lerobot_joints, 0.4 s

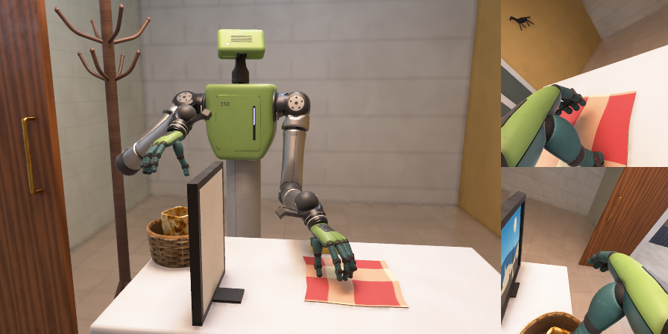R joints 51 27 -46 119 12 -102 77, 577 -113 1076, 34 16 -93, 88 -42 25, 96, tips 15 -21 118, 21 115 119, 4 115 120, -12 116 116, -28 112 97. L joints 19 -3 11 87 -26 -51 30, 651 340 831, 33 11 -94, -77 -55 -33, 80, tips 15 0 124, 21 -95 125, 4 -95 125, -12 -95 121, -28 -96 107. Camera 1623 281 1305, -97 -15 -19, -15 99 -1
{"right_j1.pos": 50.6, "right_j2.pos": 27.0, "right_j3.pos": -46.2, "right_j4.pos": 118.8, "right_j5.pos": 12.0, "right_j6.pos": -101.9, "right_j7.pos": 77.0, "right_grip.pos": 100, "right_thumb_x.pos": 14.7, "right_thumb_y.pos": -20.7, "right_thumb_z.pos": 117.8, "right_index_x.pos": 20.7, "right_index_y.pos": 114.8, "right_index_z.pos": 118.6, "right_middle_x.pos": 3.9, "right_middle_y.pos": 115.3, "right_middle_z.pos": 120.2, "right_ring_x.pos": -12.2, "right_ring_y.pos": 115.8, "right_ring_z.pos": 116.4, "right_little_x.pos": -28.0, "right_little_y.pos": 111.8, "right_little_z.pos": 96.9, "left_j1.pos": 18.5, "left_j2.pos": -2.8, "left_j3.pos": 11.3, "left_j4.pos": 86.7, "left_j5.pos": -26.1, "left_j6.pos": -50.8, "left_j7.pos": 29.8, "left_grip.pos": 83, "left_thumb_x.pos": 14.9, "left_thumb_y.pos": 0.4, "left_thumb_z.pos": 123.9, "left_index_x.pos": 20.9, "left_index_y.pos": -94.6, "left_index_z.pos": 125.5, "left_middle_x.pos": 3.6, "left_middle_y.pos": -94.7, "left_middle_z.pos": 125.5, "left_ring_x.pos": -12.3, "left_ring_y.pos": -94.9, "left_ring_z.pos": 121.5, "left_little_x.pos": -28.0, "left_little_y.pos": -95.7, "left_little_z.pos": 106.7}

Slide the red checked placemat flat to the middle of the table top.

{"right_j1.pos": 50.6, "right_j2.pos": 27.0, "right_j3.pos": -46.2, "right_j4.pos": 118.7, "right_j5.pos": 12.0, "right_j6.pos": -101.8, "right_j7.pos": 77.0, "right_grip.pos": 100, "right_thumb_x.pos": 14.6, "right_thumb_y.pos": -20.9, "right_thumb_z.pos": 117.7, "right_index_x.pos": 20.7, "right_index_y.pos": 114.7, "right_index_z.pos": 118.7, "right_middle_x.pos": 4.2, "right_middle_y.pos": 114.7, "right_middle_z.pos": 120.5, "right_ring_x.pos": -12.6, "right_ring_y.pos": 115.3, "right_ring_z.pos": 116.8, "right_little_x.pos": -28.4, "right_little_y.pos": 112.7, "right_little_z.pos": 95.5, "left_j1.pos": 17.7, "left_j2.pos": -9.5, "left_j3.pos": 6.2, "left_j4.pos": 87.0, "left_j5.pos": -36.7, "left_j6.pos": -52.2, "left_j7.pos": 36.9, "left_grip.pos": 89, "left_thumb_x.pos": 17.9, "left_thumb_y.pos": 4.9, "left_thumb_z.pos": 123.6, "left_index_x.pos": 20.9, "left_index_y.pos": -95.0, "left_index_z.pos": 125.7, "left_middle_x.pos": 3.6, "left_middle_y.pos": -95.5, "left_middle_z.pos": 125.5, "left_ring_x.pos": -12.2, "left_ring_y.pos": -95.3, "left_ring_z.pos": 121.6, "left_little_x.pos": -28.0, "left_little_y.pos": -95.5, "left_little_z.pos": 107.0}
